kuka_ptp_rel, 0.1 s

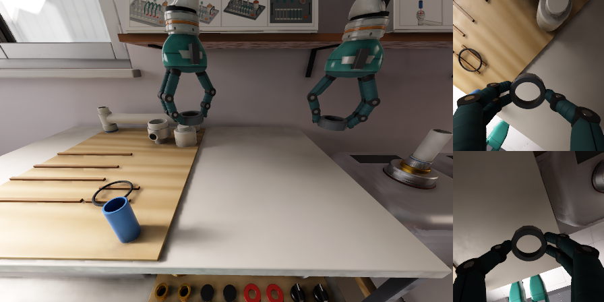R joints 87 59 -71 82 -88 88 -27, 542 -249 159, -1 -1 -100, -36 -93 1, 49, tips 0 -33 145, 12 32 146, -12 33 146. L joints 97 38 -77 73 -88 88 5, 550 82 168, 1 2 -100, 64 -77 -1, 49, tips 0 33 145, 12 -34 146, -12 -32 146. Torso joints 472. Base. Head 0 30. Camera 198 0 269, 87 0 -50, 0 -100 0

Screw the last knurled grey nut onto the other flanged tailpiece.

R: PTP_REL {A1 0.03, A2 -0.04, A3 -0.01, A4 0.01, A5 -0.01, A6 0.03, A7 0.06}
R: GRIP(34.4)
L: PTP_REL {A1 -0.03, A2 0.07, A3 0.01, A4 0.05, A5 0.01, A6 -0.02, A7 -0.02}
L: GRIP(33.9)
SET_base({forward -0.7, left -15.6, turn_left 0.00})
